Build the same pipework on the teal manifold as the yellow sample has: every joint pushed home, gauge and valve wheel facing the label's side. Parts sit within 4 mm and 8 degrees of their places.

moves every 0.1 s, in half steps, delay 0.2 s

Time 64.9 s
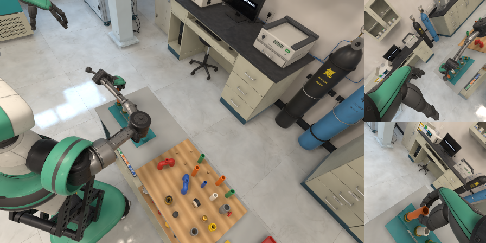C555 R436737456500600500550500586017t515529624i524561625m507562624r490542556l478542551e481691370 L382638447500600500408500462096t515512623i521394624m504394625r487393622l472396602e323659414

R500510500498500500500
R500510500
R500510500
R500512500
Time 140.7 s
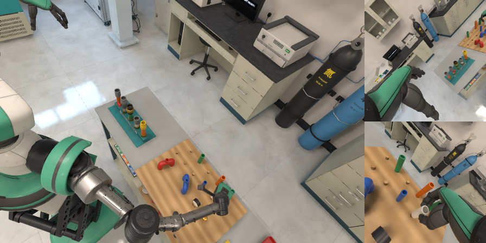C555 R581750317500600499556501583017t515530624i523563625m506562625r490540561l479539555e494677269 L383638447500600500408500462096t515512623i521394624m504394625r487393622l472396602e323659414

R450420562500488500500r500501497l500501498
R436442578502482500500
R429460586502480502500
R425472588500478502500r500501498l500501499
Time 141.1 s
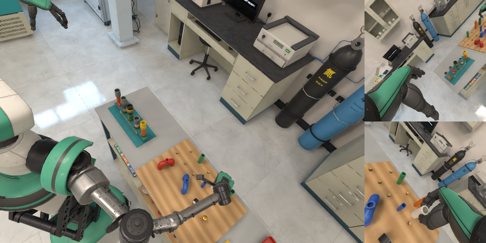C555 R572731328500600499549501587017t515530624i523562625m506562625r490541558l479540553e491670265 L382638447500600500408500462096t515512623i521394624m504394625r487393622l472396602e323659414

R423478590500476502500
R421480589500476500500
R421480589502476500500r499501499l500501499
R419482587502474500500
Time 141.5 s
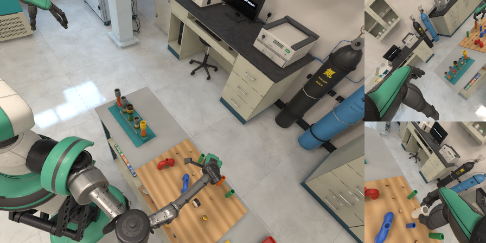C555 R558727344500600499537501593017t515530624i523562625m506562625r490542557l479541552e491667265 L382638447500600500408500462096t515512623i521394624m504394625r487393622l472396602e323659414

R417482587500472502500
R415482585500472502500
R415482585500472500500
R415482583502472500500
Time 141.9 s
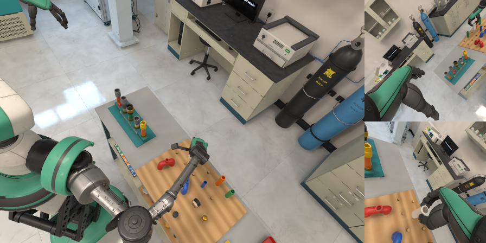C555 R542723362500600499519501598017t515530624i523562625m506562625r490542556l478542551e494667269 L382638447500600500408500462096t515512623i521394624m504394625r487393622l472396602e323659414

R412482581502472500500
R412484579500472502500
R410484579500472502500
R410484579500474500500
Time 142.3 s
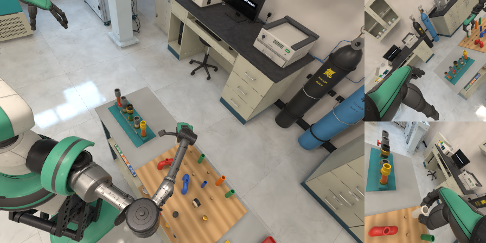C555 R524720378501600500499500600017t515530624i523562625m506562625r490542556l478542551e499668277 L382638447500600500408500462096t515512623i521394624m504394625r487393622l472396602e323659414

R408486577502472500500
R408486577502472500500
R406486575502474500500
R404486573500474500500
